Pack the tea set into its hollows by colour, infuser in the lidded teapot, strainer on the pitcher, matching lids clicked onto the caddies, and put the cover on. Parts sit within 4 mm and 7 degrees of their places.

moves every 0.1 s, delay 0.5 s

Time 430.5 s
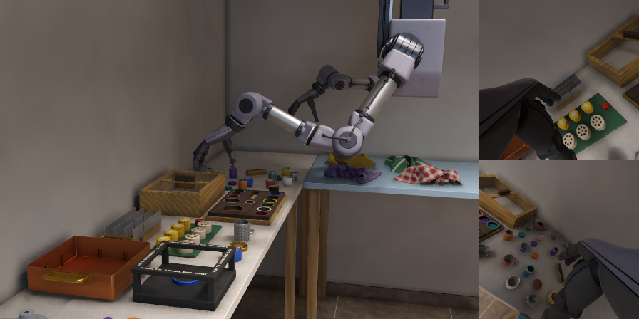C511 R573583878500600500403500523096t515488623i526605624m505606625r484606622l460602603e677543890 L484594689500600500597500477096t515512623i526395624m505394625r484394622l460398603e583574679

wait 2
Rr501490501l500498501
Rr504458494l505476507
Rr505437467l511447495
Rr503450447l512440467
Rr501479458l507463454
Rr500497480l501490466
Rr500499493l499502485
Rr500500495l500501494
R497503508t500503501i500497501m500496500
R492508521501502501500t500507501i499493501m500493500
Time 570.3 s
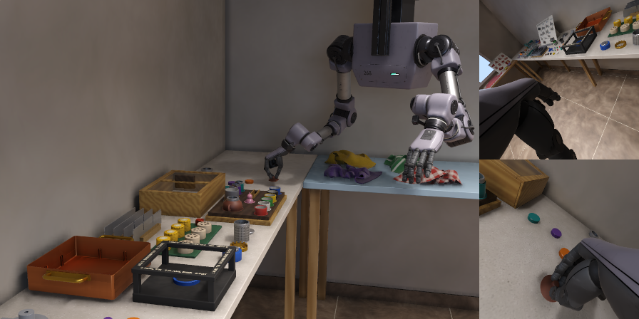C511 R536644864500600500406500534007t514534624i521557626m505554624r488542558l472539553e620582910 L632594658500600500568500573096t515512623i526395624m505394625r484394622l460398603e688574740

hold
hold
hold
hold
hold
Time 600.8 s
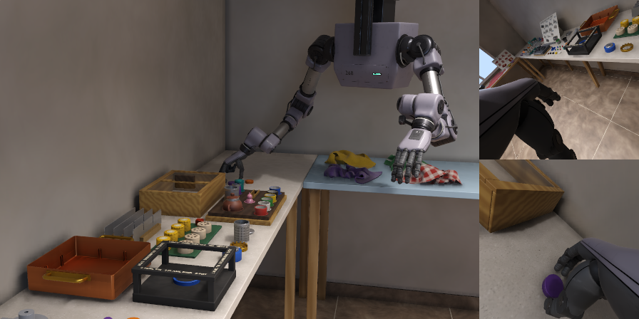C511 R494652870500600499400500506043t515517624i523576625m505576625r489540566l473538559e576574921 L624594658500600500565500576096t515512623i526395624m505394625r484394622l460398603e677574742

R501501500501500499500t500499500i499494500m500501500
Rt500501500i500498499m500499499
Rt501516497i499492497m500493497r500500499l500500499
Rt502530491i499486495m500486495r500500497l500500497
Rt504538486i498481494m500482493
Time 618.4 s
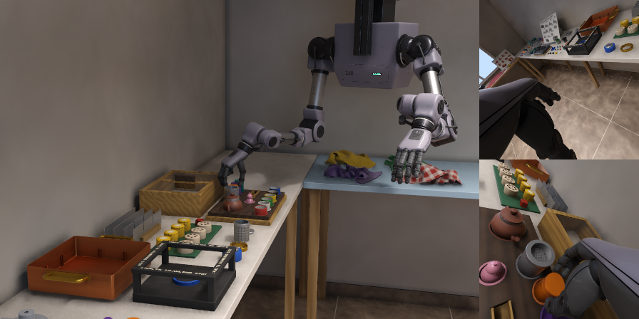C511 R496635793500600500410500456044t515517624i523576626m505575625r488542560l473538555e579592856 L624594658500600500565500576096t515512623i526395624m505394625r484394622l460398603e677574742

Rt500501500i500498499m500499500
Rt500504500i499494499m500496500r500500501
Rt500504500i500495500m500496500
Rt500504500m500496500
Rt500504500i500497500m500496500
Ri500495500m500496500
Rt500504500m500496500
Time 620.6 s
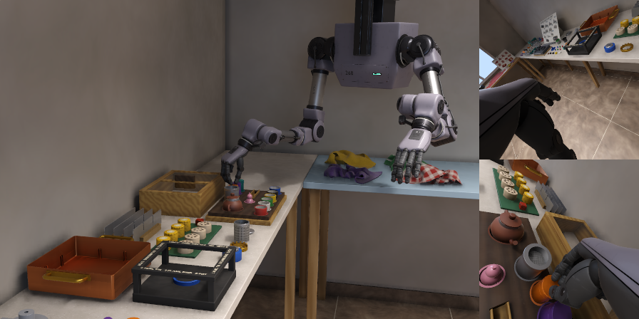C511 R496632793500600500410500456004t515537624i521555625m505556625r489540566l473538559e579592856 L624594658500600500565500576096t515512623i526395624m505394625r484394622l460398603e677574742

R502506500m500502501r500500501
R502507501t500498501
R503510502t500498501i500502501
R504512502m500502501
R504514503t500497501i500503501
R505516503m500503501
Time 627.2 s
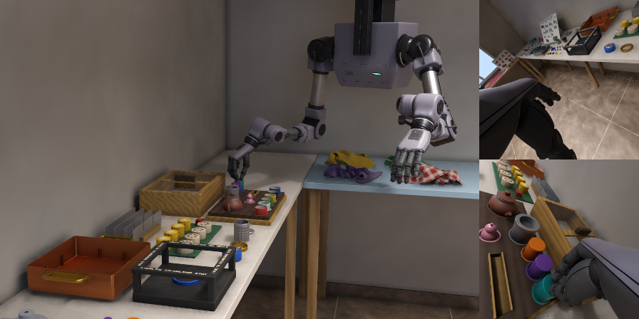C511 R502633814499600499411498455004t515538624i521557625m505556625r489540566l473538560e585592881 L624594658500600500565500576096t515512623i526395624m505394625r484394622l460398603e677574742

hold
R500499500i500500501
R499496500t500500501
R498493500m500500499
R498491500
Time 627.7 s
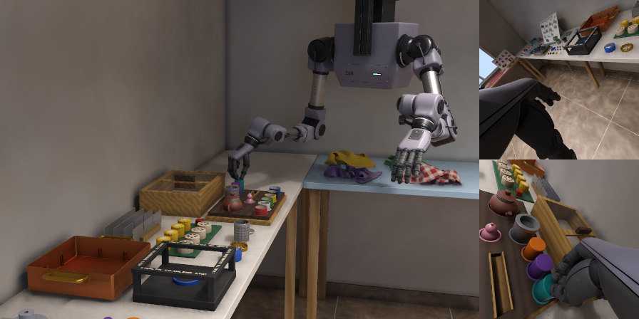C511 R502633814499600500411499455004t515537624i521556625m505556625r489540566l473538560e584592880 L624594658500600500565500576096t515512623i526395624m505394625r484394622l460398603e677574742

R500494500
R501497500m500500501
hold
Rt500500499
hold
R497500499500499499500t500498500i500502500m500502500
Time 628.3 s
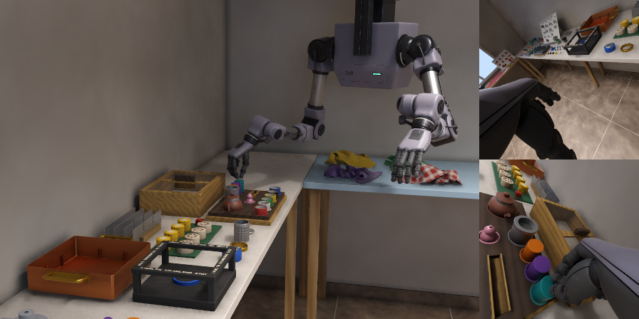C511 R502631815499600500411500455004t515537625i521556626m505556625r489540566l473538560e583592881 L624594658500600500565500576096t515512623i526395624m505394625r484394622l460398603e677574742

R493498497500497499500t500494500i501506500m500505500
R486495495500494500500t500491500i501509500m500508500
R477492492500490501500t500490500i501511500m500510500
R470490490500486500500t500491500i501509500m500509500
R464488488500483500500
R463488487500483500500
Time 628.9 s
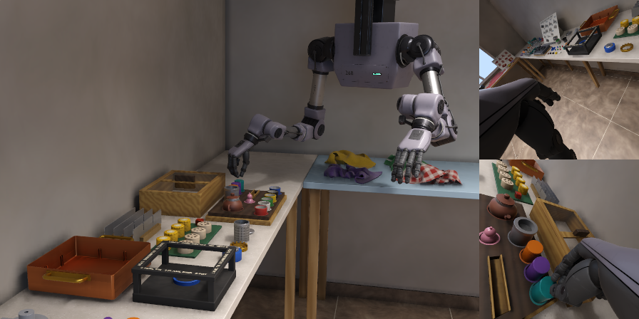C511 R501630814501600500411500454008t515535624i521558626m505558626r489540566l473538560e581592881 L624594658500600500565500576096t515512623i526395624m505394625r484394622l460398603e677574742

R464488487499483500500
R463488487499482500500
R462488487500482500500
R462488487500483500500
R463488487500483500500
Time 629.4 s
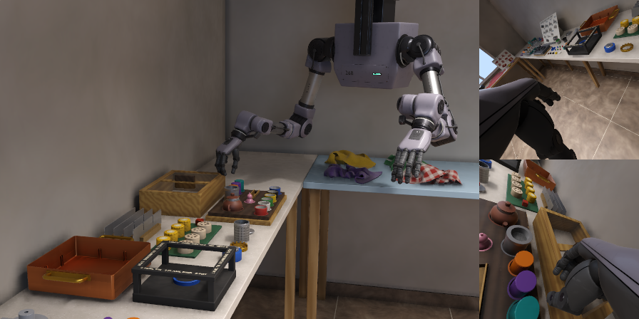C511 R487626809500600500424500435031t515524624i523570626m505570626r489540566l473538560e562588880 L624594658500600500565500576096t515512623i526395624m505394625r484394622l460398603e677574742

R463490488500482501500
R463491487500482501500
R464496487500483500500
R468503489500485500500
R478509492500489501500
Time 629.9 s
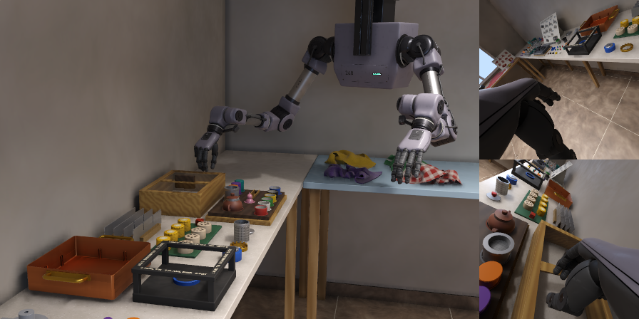C511 R466619802501600500450501413032t515524624i523570626m505570626r489540566l473538560e541578871 L624594658500600500565500576096t515512623i526395624m505394625r484394622l460398603e677574742

R490513496500495501500
R499513500
hold
hold
R500500500
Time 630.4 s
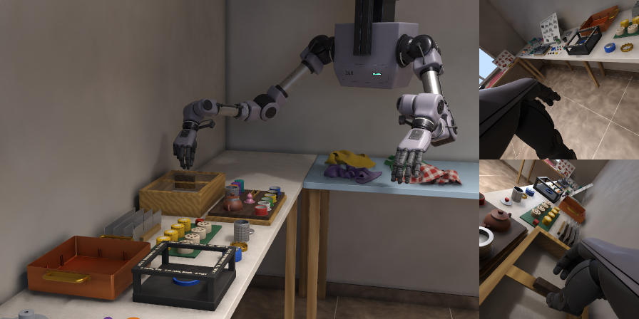C511 R450618796501600500475500403032t515524624i523570626m505570626r489540566l473538560e526562852 L624594658500600500565500576096t515512623i526395624m505394625r484394622l460398603e677574742

hold
R500505500t500504500i500496500m500496500
R499513499t500505500i499494500m500494500
R499518499t500505500m500494500
R500517499t500505500i499494500m500494500
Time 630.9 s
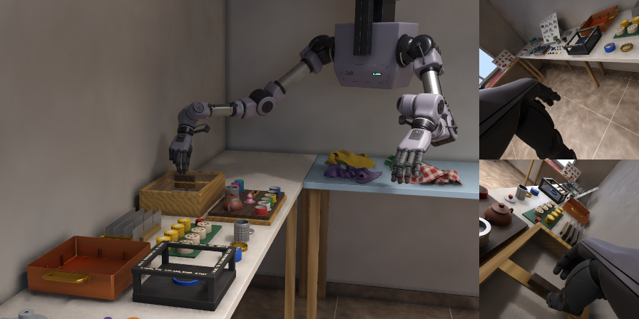C511 R449621796500600500477500403032t515524624i523570626m505570626r489540566l473538560e525561850 L624594658500600500565500576096t515512623i526395624m505394625r484394622l460398603e677574742

R500511500t500504500i499494500m500494500
R500505500500499500500t500504500i499494500m500494500
Rt500499500i499494500m500494500
Rt500500499i500497499m500498499
Rt501515495i499493497m500493496r500500498l500500499
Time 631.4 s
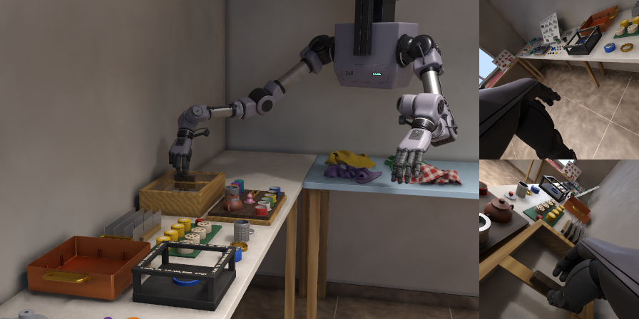C511 R448628796500600500477500403019t515529624i522564626m505563626r489540566l473538560e524559847 L624594658500600500565500576096t515512623i526395624m505394625r484394622l460398603e677574742

Rt503530489i499487494m500488493r500500497l500500497
Rt505537483i499482492m500483491r500500497
Rm500483491r500500497l500500497
Ri498481492m500482490r500500497l500500498
Rr500500497l500500498
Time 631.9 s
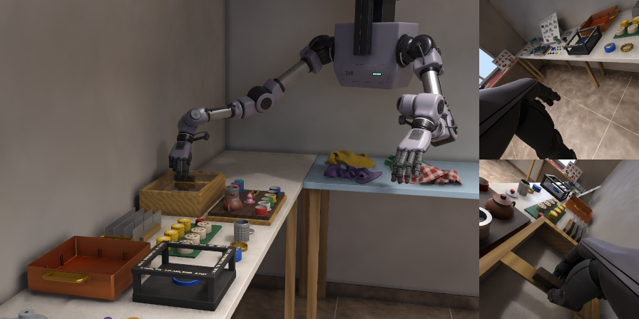C511 R448629795500600500478500402012t515531624i521558625m505558626r489540566l473538560e524558846 L624594658500600500565500576096t515512623i526395624m505394625r484394622l460398603e677574742

Rr500500497l500500498
hold
Rr500501497l500501498
hold
hold
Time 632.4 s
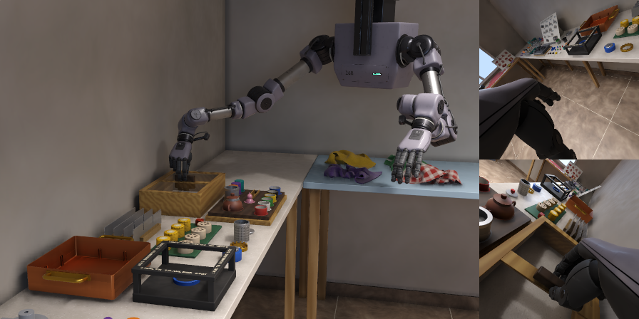C511 R448629796500600500478500402010t515533624i521558625m505558625r489540561l473538555e524558846 L624594658500600500565500576096t515512623i526395624m505394625r484394622l460398603e677574742

R500496499r500501499l500501498
R500492499
R499483499
R498474500
R498463500
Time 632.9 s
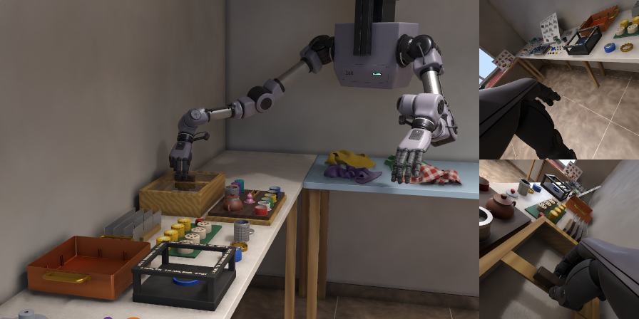C511 R448629796500600500478500402010t515533624i521558625m505558625r488541557l473538553e524558846 L624594658500600500565500576096t515512623i526395624m505394625r484394622l460398603e677574742

R499458500
R498455499
R501456498
R512462495
R526473491
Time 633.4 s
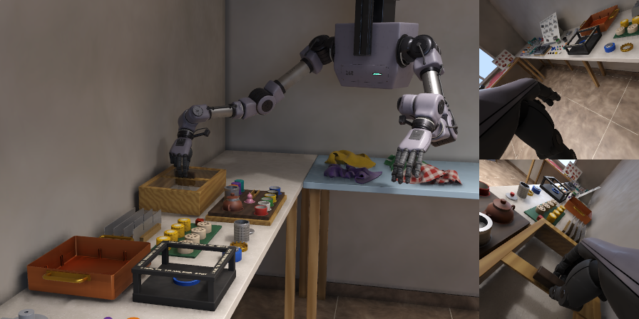C511 R449622796500600500478500402010t515533624i521558626m505558625r488542557l472539551e525561851 L624594658500600500565500576096t515512623i526395624m505394625r484394622l460398603e677574742

R537484487
R541490485
R541493485
R541495485
R540496485500501500500
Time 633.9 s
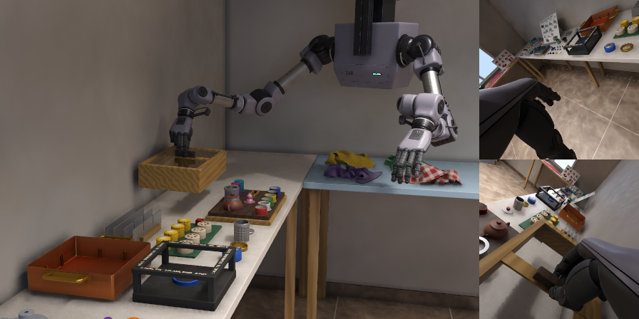C511 R454601794500600500478500403010t515533624i521558626m505558625r488542557l472539551e526564857 L624594658500600500565500576096t515512623i526395624m505394625r484394622l460398603e677574742

R541497485
R542497485
R541497485
R540497485
R541499485
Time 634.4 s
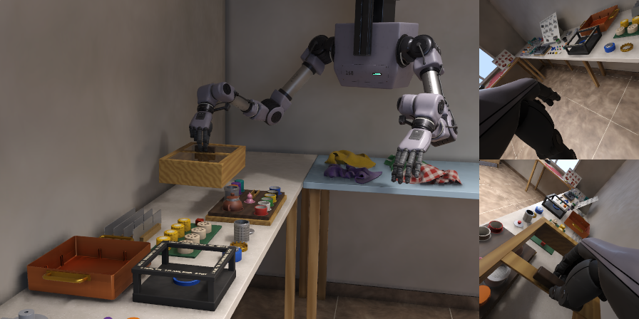C511 R475598786500600500477500403010t515533624i521558626m505558625r488542557l472539551e538576858 L624594658500600500565500576096t515512623i526395624m505394625r484394622l460398603e677574742

R539501486
R536504487
R530507489
R522510492
R510509496
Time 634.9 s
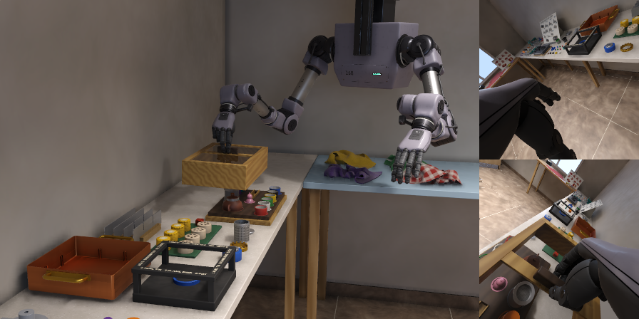C511 R495598779499600500477500403010t515533624i521558626m505558625r488542557l472539551e556584850 L624594658500600500565500576096t515512623i526395624m505394625r484394622l460398603e677574742

R503507498
hold
R499499500
hold
hold
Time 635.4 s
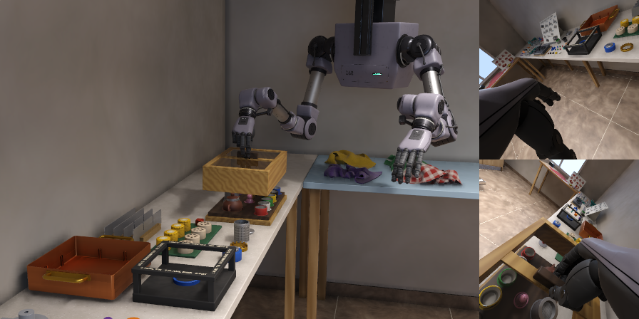C511 R511603774500600500477500403010t515533624i521558626m505558625r488542557l472539551e571588844 L625594658500600500565500576096t515512623i526395624m505394625r484394622l460398603e677574742

hold
hold
R499497499
hold
R499497499
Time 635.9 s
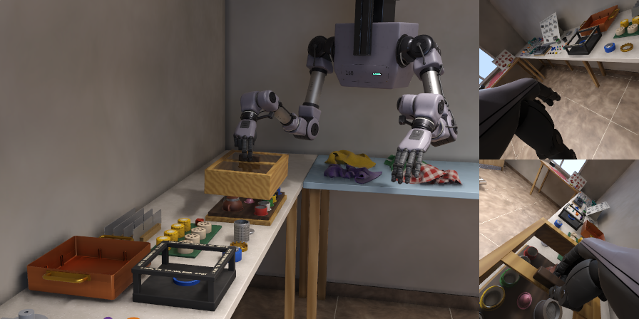C511 R511604774500600500477500403010t515533624i521558626m505558625r488542557l472539551e571588844 L624594658500600500565500576096t515512623i526395624m505394625r484394622l460398603e677574742

hold
hold
R500499499
R500501499
R501504498501499501500
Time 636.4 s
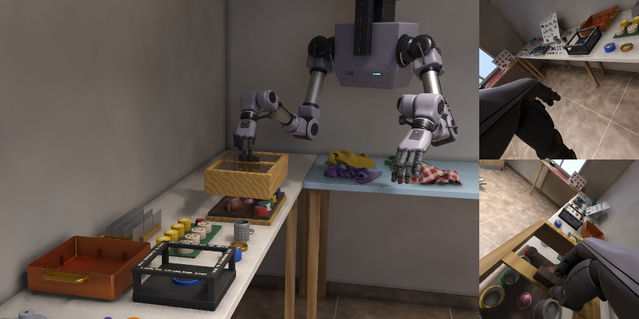C511 R511604774500600500477500403010t515533624i521558626m505558625r488542557l472539551e571588844 L624594658500600500565500576096t515512623i526395624m505394625r484394622l460398603e677574742

R502507498
R502512498501499501500
R502516498
R501518499
R501517499500500501500
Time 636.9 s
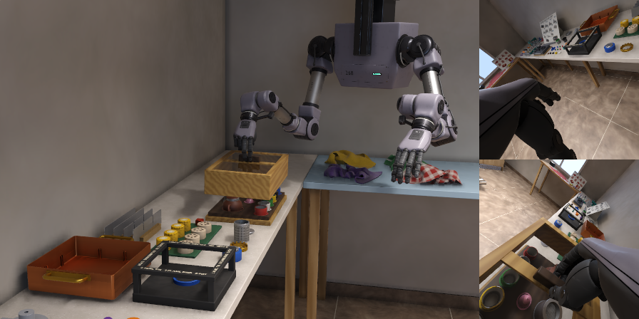C511 R511605774499600501477501403010t515533624i521558626m505558625r488542557l472539551e572588844 L624594658500600500565500576096t515512623i526395624m505394625r484394622l460398603e677574742

R500512499i498480491m500483491r500501499l500501500
R500508499
hold
hold
R499497500
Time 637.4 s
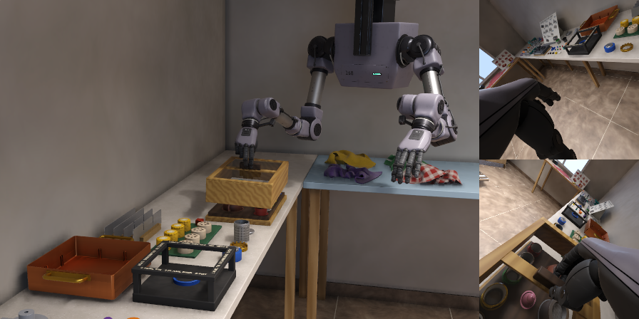C511 R512613773499600502478501402010t515533624i521558626m505558625r488542557l472539551e575589845 L624594658500600500565500576096t515512623i526395624m505394625r484394622l460398603e677574742

hold
hold
R501499498
R502501497
R502503497
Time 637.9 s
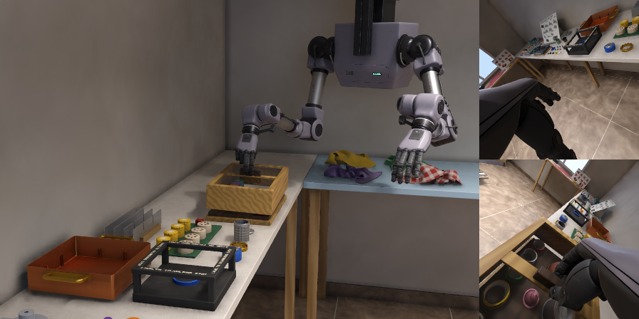C511 R512617773498600502478501402010t515533624i521558626m505558625r488543556l472540551e576589845 L624594658500600500565500576096t515512623i526395624m505394625r484394622l460398603e677574742

R501504499
R500503500
R499503500
R497501500
R496499502
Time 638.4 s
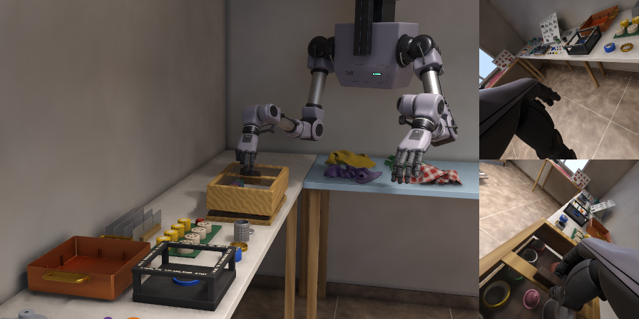C511 R513618772498600502478501402010t515533624i521558626m505558625r488543556l472540551e576589845 L624594658500600500565500576096t515512623i526395624m505394625r484394622l460398603e677574742

R495498503
R495498504
R496498504
R497499503500500499500
R497502503499500498500
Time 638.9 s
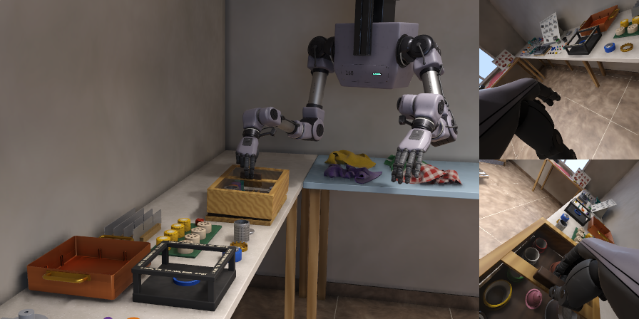C511 R513621772498600502478501402010t515533624i521558626m505558625r488543556l472540551e576589846 L624594658500600500565500576096t515512623i526395624m505394625r484394622l460398603e677574742

R497503502
R498503501499500499500
R500503500498500498500
R500503499
R500501499
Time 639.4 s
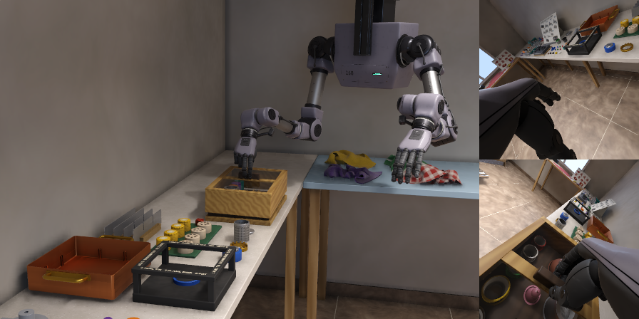C511 R511621774499600501478501402010t515533624i521558626m505558625r488543556l472540551e574590848 L624594658500600500565500576096t515512623i526395624m505394625r484394622l460398603e677574742

R500499498
hold
hold
hold
R499500500t503518494i499489496m500491496
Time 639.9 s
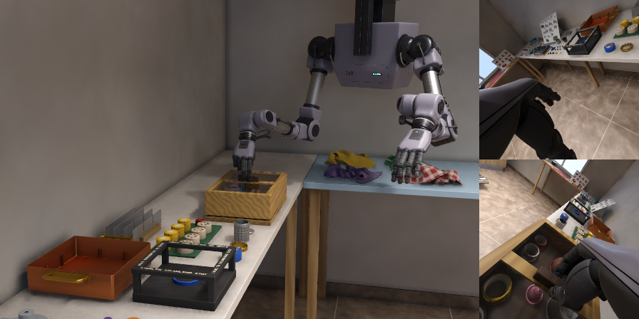C511 R511624774502600499478499402010t515533624i521558626m505558625r488543556l472540551e573590850 L624594658500600500565500576096t515512623i526395624m505394625r484394622l460398603e677574742

Rt501500500i500499500m500499500
R500500500t500499500i500501500m500501500
hold
Rt500501499i500501499m500501499
R500499500t500500499i500501500m500501500
R500495500t500496500i500505500m500505500
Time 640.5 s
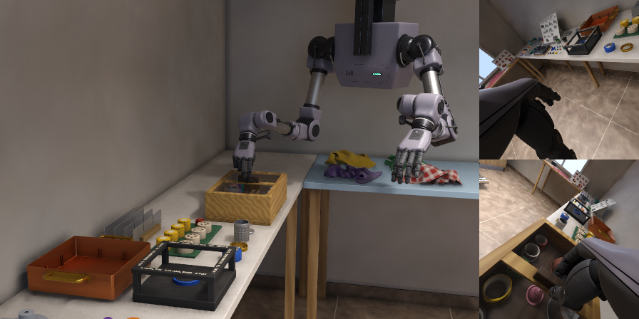C511 R511624774502600499478499402011t515533624i521558626m505558626r488543556l472540551e573590850 L624594658500600500565500576096t515512623i526395624m505394625r484394622l460398603e677574742

R500488500t500492500i501509500m500508500r500498505l500499504 L500500500
R500478500t500490501i501511500m500510500r500497506
R500468500t500494501m500508500r500498507l500499504
R500462500r500499505l500499504
R500462500r500500504l500499504
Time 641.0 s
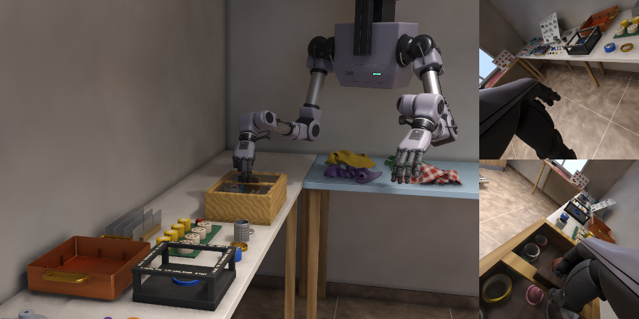C511 R511623774501600499478499402017t515530624i522562626m505561626r488543556l472540551e573590850 L624594658500600500565500576096t515512623i526395624m505394625r484394622l460398603e677574742

R500468500l500499503
R499478500
R500489500
R500496500
hold
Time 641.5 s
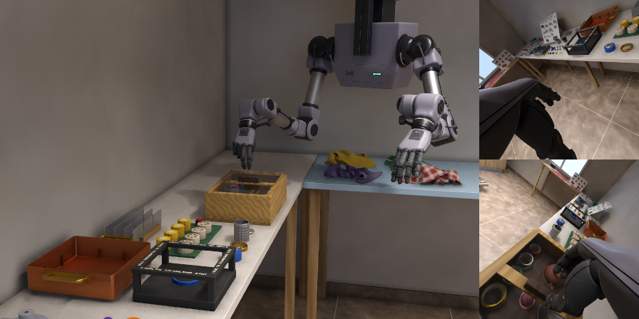C511 R511606774501600499478499402037t515521625i523572626m505572626r489540565l473538558e570588847 L624594658500600500565500576096t515512623i526395624m505394625r484394622l460398603e677574742

hold
hold
hold
hold
hold
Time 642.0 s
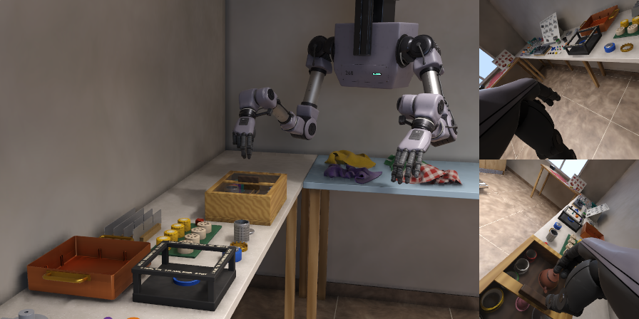C511 R511601774502600499478499402037t515521625i523572626m505572626r489540566l473538559e569587845 L624594658500600500565500576096t515512623i526395624m505394625r484394622l460398603e677574742

hold
hold
hold
hold
hold
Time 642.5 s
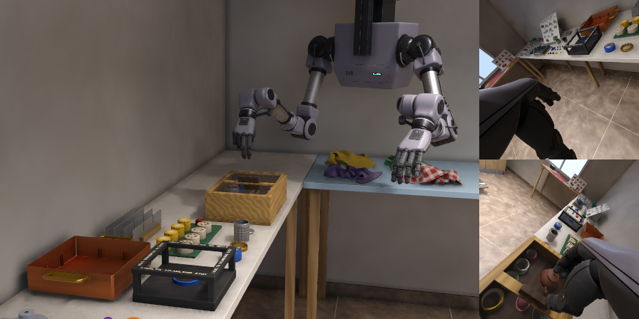C511 R511602774502600499478499402037t515521625i523572626m505572626r489540566l473538559e569587845 L624594658500600500565500576096t515512623i526395624m505394625r484394622l460398603e677574742

hold
hold
hold
hold
hold
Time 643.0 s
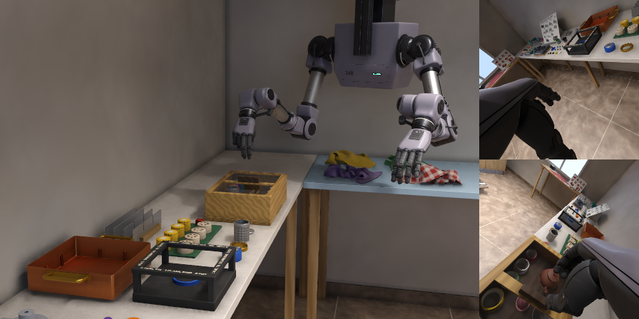C511 R511602774502600499478499402037t515521625i523572626m505572626r489540566l473538559e569587845 L624594658500600500565500576096t515512623i526395624m505394625r484394622l460398603e677574742

done
